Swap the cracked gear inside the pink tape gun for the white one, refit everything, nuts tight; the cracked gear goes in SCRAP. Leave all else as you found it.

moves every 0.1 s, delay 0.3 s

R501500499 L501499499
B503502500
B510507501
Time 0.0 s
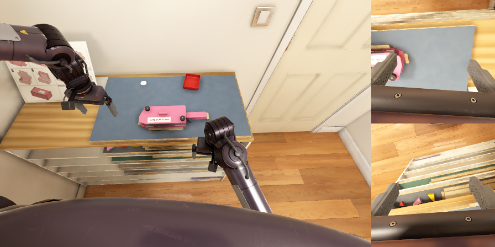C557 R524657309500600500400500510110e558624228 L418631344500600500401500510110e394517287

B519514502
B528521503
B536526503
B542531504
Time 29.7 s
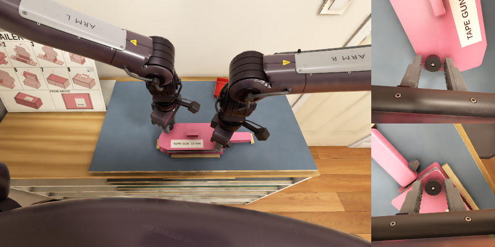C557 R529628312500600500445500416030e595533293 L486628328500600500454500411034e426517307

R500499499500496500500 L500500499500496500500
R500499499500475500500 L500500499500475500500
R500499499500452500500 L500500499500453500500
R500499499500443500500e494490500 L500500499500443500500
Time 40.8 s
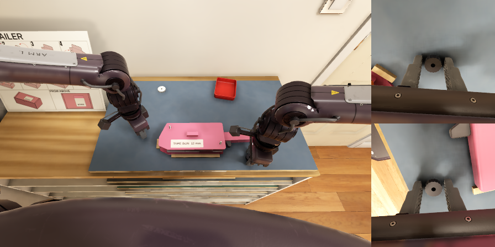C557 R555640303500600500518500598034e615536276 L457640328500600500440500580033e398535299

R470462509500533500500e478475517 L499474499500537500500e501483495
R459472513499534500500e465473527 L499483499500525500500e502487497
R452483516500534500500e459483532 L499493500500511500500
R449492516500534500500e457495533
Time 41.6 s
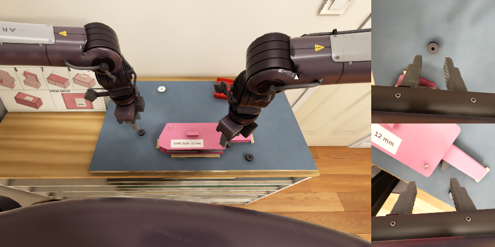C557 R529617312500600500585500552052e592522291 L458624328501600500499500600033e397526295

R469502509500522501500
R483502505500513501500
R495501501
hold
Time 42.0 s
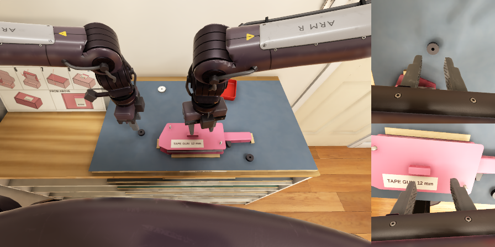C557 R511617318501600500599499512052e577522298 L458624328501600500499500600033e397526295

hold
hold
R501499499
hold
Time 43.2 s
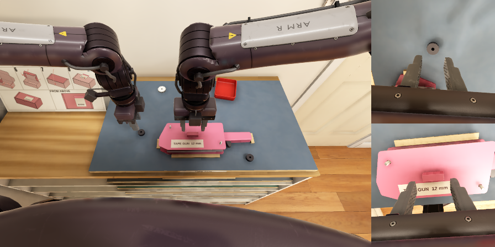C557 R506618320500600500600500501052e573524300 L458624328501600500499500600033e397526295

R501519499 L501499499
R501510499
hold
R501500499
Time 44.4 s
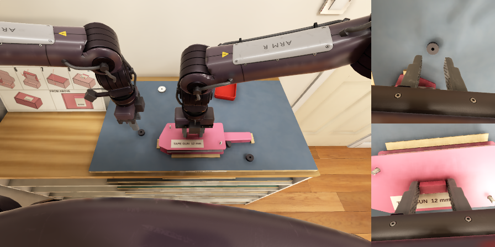C557 R506629320500600500600500501039e572530302 L458624328501600500499500600033e397526295

R500498499500500500490
R501493499
R501486499 L502499498
R501479498 L510496495
R504476499 L520493492501500500491
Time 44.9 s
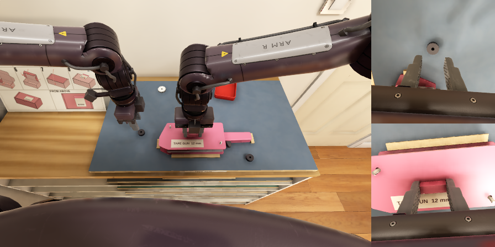C557 R506628320500600500600500501039e571530302 L458624328501600500499500600033e397526295

R520479505e516488492 L533493488
R538485511e528489488 L544496485
R550491515e535493485 L551497484
R553495517e534496484 L552498483
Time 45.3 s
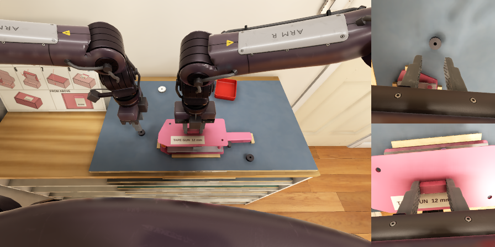C557 R507620320500600500600500501039e574526300 L462622327501600500499500600033e400525297

R552498517 L550499483
R551498517 L548499483
R551498516 L547500483e547500513
R552499516 L545500484
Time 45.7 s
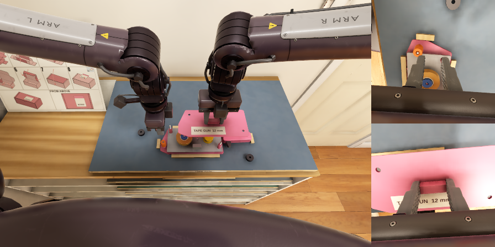C557 R525616327500600500600500501039e587522293 L482621320500600500499500600024e415523306

R552502516 L536501487
R551505517 L524502491
R550508517 L510501495
R548513516e508507495 L501500498
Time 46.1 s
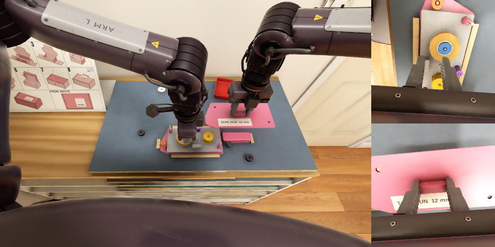C557 R548616334500600500600500501039e600523286 L503622313500600500499500600024e435524312

R543522514e504510500
R536530513e504519504
R524534508e503527507
R513533503e500523507
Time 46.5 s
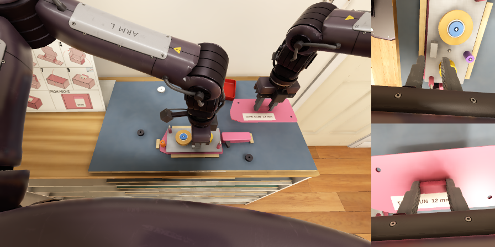C557 R571620342500600500600500501039e606525281 L509622311500600500499500600024e440525313

R504525500e498516506
R499515499e498513505
R497506499
hold
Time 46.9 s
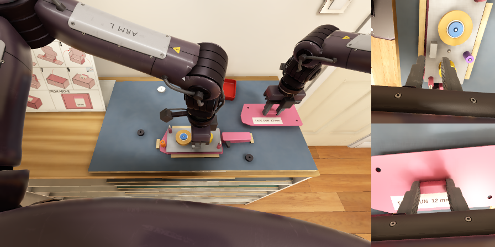C557 R583635346500600500600500501039e607534283 L509622311500600500499500600024e440525313

hold
R499499499
hold
hold
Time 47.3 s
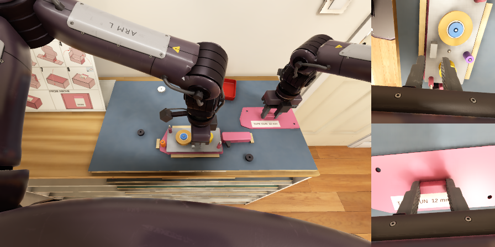C557 R583639347500600500600500501039e608537284 L509622311501600501499499600024e440525313

L498499499
hold
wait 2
R499500499500500500511
hold
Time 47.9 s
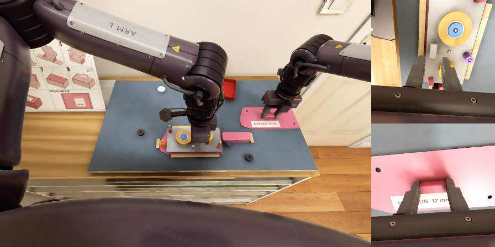C557 R583639347500600500600500501039e608537284 L509622311500600500499500600024e440525313

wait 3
R499499499
R499494499 L499505499
R499486499 L498514499
R499482499500491500500 L498521499
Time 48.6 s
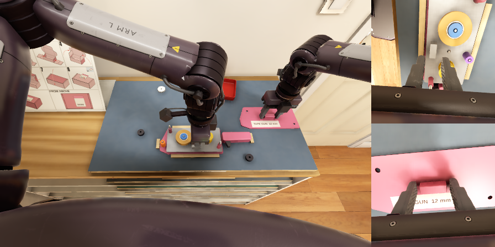C557 R583639346500600500600500501050e608537284 L509622311500600500499500600024e440525313

R499485499500474500500 L498523499e508511503
R499487499500461500500e498493500 L499522500500500500500
R499488499500455500500e498496501 L499518499
R499489498500453500500e497493501 L499512499500500500475
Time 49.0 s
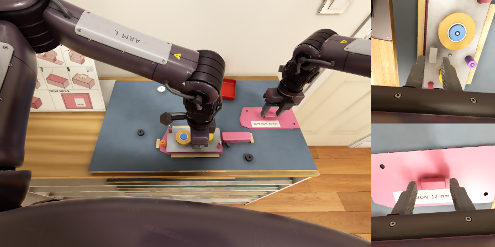C557 R583634347500600500599500512050e608534283 L509629311500600500499500600024e442529314

R499489498500452500500e497494501
R499488499500452499500e497495501
R499488499500452499500
R498488499500453500500
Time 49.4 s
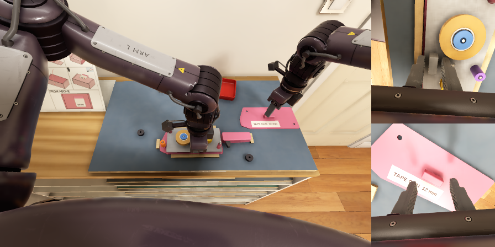C557 R583630346500600500569500572050e608531281 L509636311500600500499500600024e443532315

R498489499500454500500
R499492499500465500500
R500496499500483500500
hold
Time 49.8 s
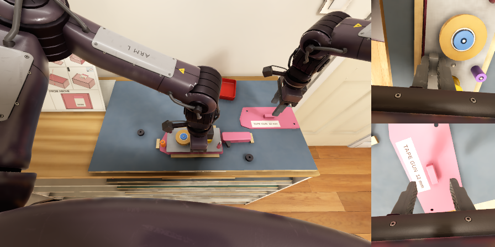C557 R583625347500600500513500599050e607528281 L509636311500600500499500600012e443532315

R499499499
hold
hold
hold
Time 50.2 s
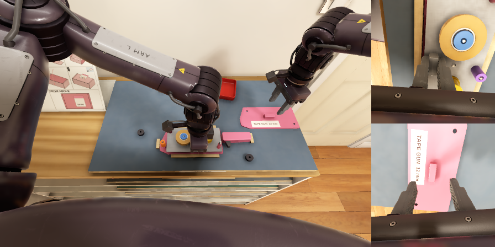C557 R583623347500600500480500598050e607525281 L509636311500600500499500600012e443532315

R497499498
hold
hold
hold
L499493499
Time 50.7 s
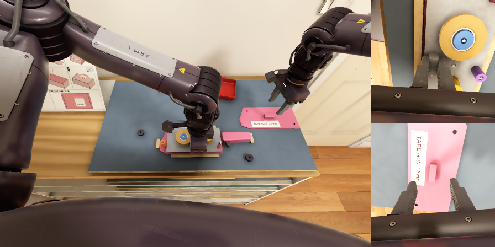C557 R582623346500600500480500598050e607525281 L509636311500600500499500600012e443532315

L499486499
L499478499
R497498498500500500495 L498472499
R487496494500499500500 L499469499
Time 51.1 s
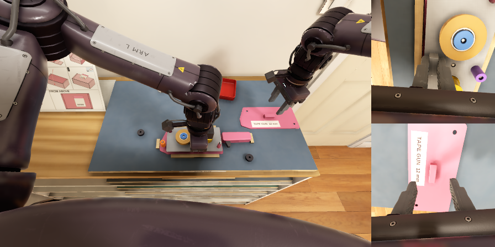C557 R582623346500600500480500598050e607525281 L509634311500600500499500600012e443531315

R475494490500498500500 L497470501
R460494485500497500500 L486476510
R449495481500496500500 L474484521e476490494
R443497479500496500500 L467491528e472492493
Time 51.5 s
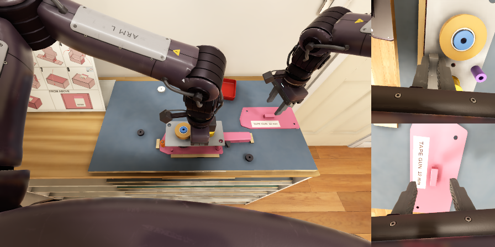C557 R579623345500600500479500598050e606525281 L509622311500600500499500600012e440526313

R443499479500496500500 L465496530
R444499478500496500500 L466498529
R444499478500496500500e473496518 L467499529
R444500478500496500500 L467501529
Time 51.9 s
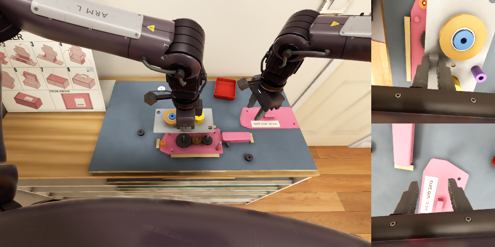C557 R557621337500600500474500596045e603523284 L498616322500600500499500600012e431521310

R444500479500496500500 L466504529
R445500479500496501500 L467510528
R447500480500496501500 L470517526e492508500
R458502483500496500500 L476525522e497511503
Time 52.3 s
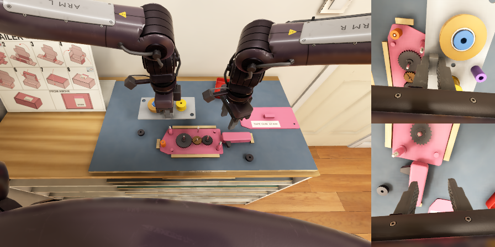C557 R533621328501600501468500595045e592522291 L483617335500600500499500600012e420522307

R472502488500497500500 L482532516e499516505
R487501493 L489533509e504518507
L496529504
L500522500
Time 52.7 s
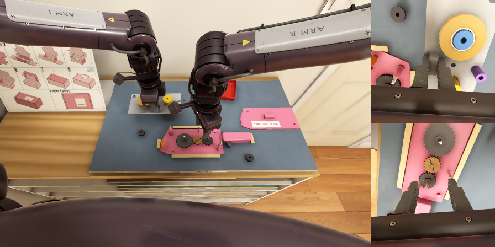C557 R511622320501600501462500592045e576523298 L471629346501600499499501600012e416527307

L501514499
L500506499
hold
hold
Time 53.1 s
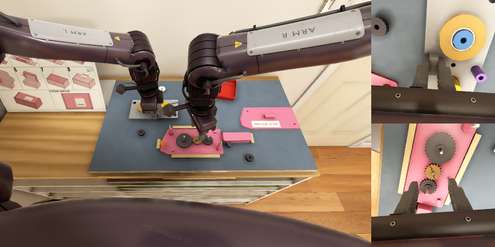C557 R510622319500600500462500592045e575523298 L469639348500600500499500600012e416532309

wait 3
R501499500
R502500500
hold
hold
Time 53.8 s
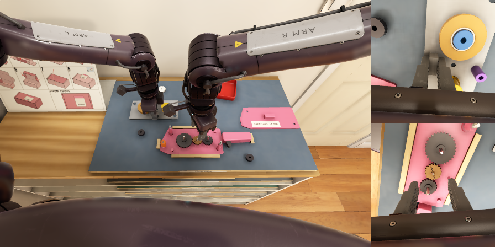C557 R510622320500600500462500592045e575523299 L469639348500600500499500600012e416533309

hold
L501501498500501500511
R501499499
L501501498500500500500
hold
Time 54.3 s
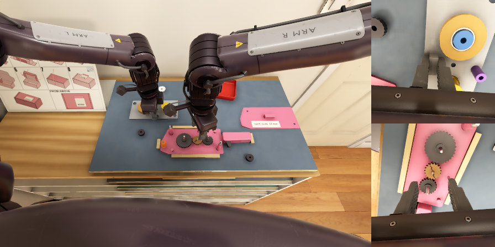C557 R511622320500600500462500592045e575523299 L469639348500600500499500600012e416533309

hold
hold
R500505498 L500491499
R500517499 L500478499
R501526499 L502471508500497500522
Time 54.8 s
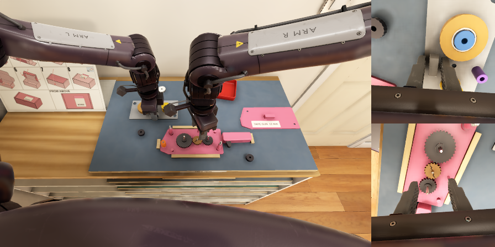C557 R511622320500600500462500592045e575523298 L469640348500600500499500600023e416533309

R501530499 L503473524500491500500
R501528499 L504482539500487500500e526496509
R501522499 L506491548500486500500
R501514499500500500460 L507496550500485501500
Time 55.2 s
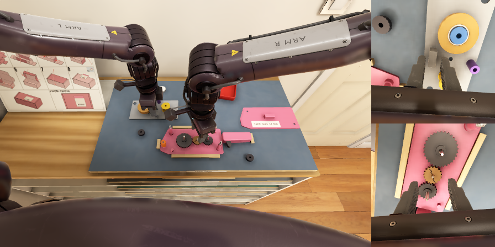C557 R511629320500600500462500592045e574527300 L469632349501600500497500600023e416530308

R501506499500500500460 L505499548500485501500
R501500499500500501460 L504500542500488500500
L503502531501491500500
L503501519501494500500
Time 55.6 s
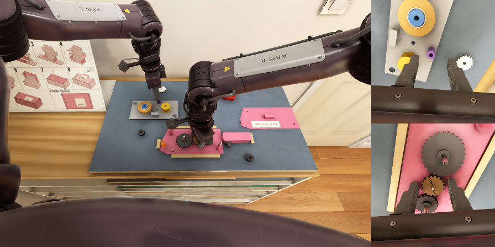C557 R511639320501600500462500592045e572533302 L471627369500600499476501597045e429531313

R500499498501500500490 L501500507
R500499498500500499490
R499499499500500499490
R500499499500500500500
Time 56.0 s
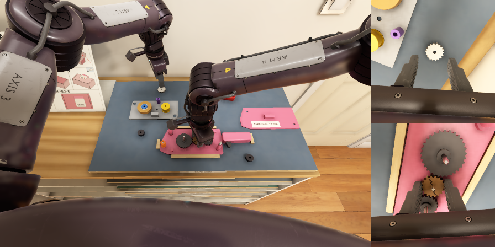C557 R511640319500600500462500592034e573533302 L472628384500600499462501593045e445538316

hold
hold
hold
hold
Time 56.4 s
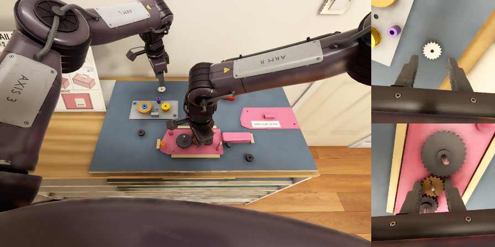C557 R511639319500600500462500592034e572533302 L473628385500600500462501593045e446539316

hold
hold
L500499496
L501499495
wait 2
R500490499 L499507498
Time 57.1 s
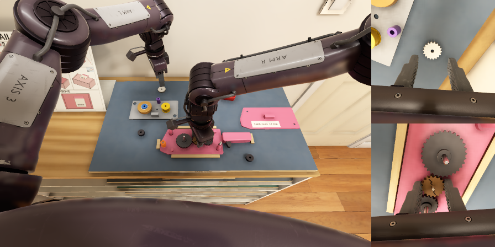C557 R511639319500600500462500592034e573533302 L473628384500600500462501593045e445538316

R500481499 L499516498
R500474499 L499521498
R500470498 L499520498
R500468498 L500518497
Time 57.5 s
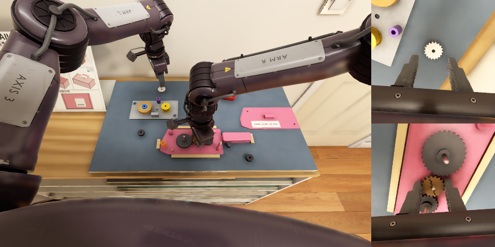C557 R511636320500600500462500592034e573531301 L473631384500600500462501593045e446541316

R502469502500503500500 L500514497501500500460
R511476518500518500500 L500507498501500500460
R521484535500534500500 L500501498500500500460
R527491545500542500500e506504499 L501500498500500500460
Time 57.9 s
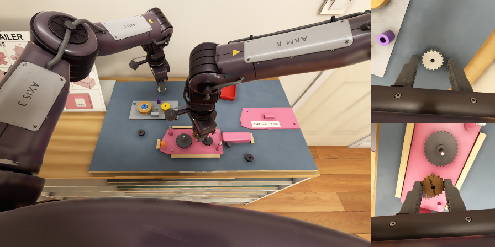C557 R511624319500600500462500593034e576524298 L472639384500600499462501593045e447546316

R529496549500544500500e500506502 L500500498500500500490
R529498550500545500500e494503503 L500500497500500500490
R528499550501545500500e489504505 L500500497500500500490
R528501550501545500500
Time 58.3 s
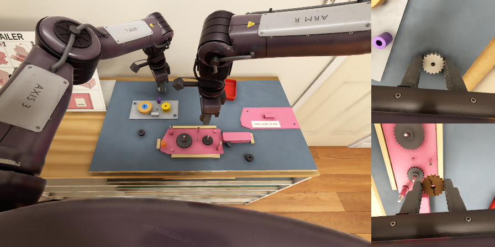C557 R518618333500600500505500600034e579524298 L472640384500600500462500593033e447546317

R528504549501545500500
R528509547501544499500
R526514543500541499500e463526512
R517518530501533500500e465524509
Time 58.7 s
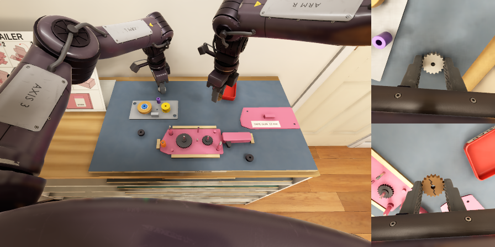C557 R531617356499600500568501574034e576527299 L472640384500600500462500593033e446546316

R508518517502524500500e475526506
R503513505501513499500e483519504
R502505499
hold
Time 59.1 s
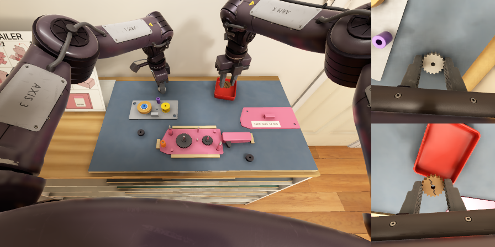C557 R541623374499600499598501521034e564536303 L472640384500600500462500593033e446546316

hold
hold
hold
hold
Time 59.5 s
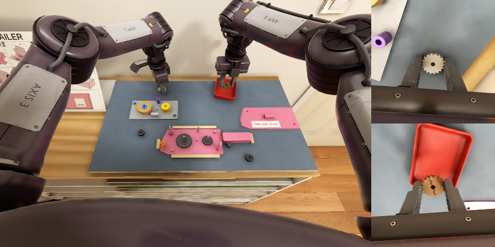C557 R542627376500600500600500510034e561540304 L472640384500600500462500593033e446546316

hold
R501500495
hold
R501500496
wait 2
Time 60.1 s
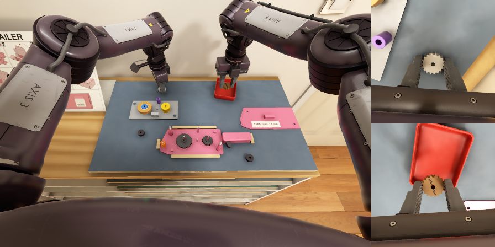C557 R542627376500600500599500510034e561540304 L472640384500600500462500593033e446546316

R502508499 L499497497
R505517502 L500493497
R505522503 L502480494
R504521503 L505468488
R502518499 L511464476
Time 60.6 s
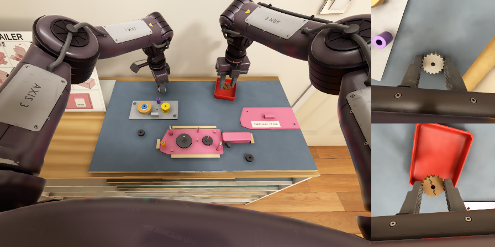C557 R542628376500600500599500510034e561541305 L472640384500600500462500593033e446546316

R500513496 L518467464
R502507496 L522475458
R502502496 L525484455e491486496
L527491453e496487496
